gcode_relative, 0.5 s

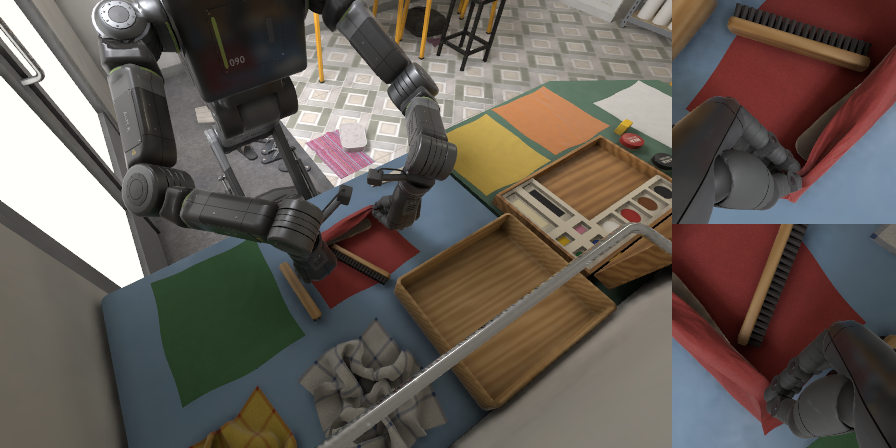R 483 -94 61, -72 0 -69, 67 26 -69, 0, tips 15 41 124, 22 47 125, 8 49 127, -12 47 122, -28 49 110. L 473 96 54, -72 0 -69, -67 25 70, 0, tips 15 -40 125, 20 -53 126, 3 -47 125, -13 -47 122, -28 -49 109. Base. Camera 824 -219 663, -50 28 -82, 52 85 -2

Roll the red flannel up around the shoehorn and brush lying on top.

T1 G91 G1 X-20.8 Y0.1 Z1.7 A0.0 B-9.3 C0.0 S0.2
T2 G91 G1 X-17.4 Y0.4 Z0.6 A-0.2 B-9.2 C0.1 S0.0
